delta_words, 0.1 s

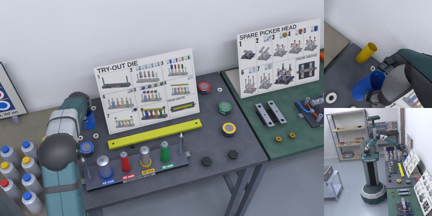R -331 1054 836, 0 100 1, -14 0 99, 43, tips 15 17 124, 21 75 125, 4 76 125. Base. Camera 1166, -1 77 63, 100 1 0

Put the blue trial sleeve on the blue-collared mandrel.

R right 20 up 27 near 39 cw 2 close 15t500510498i500493499m500496499 B500500500
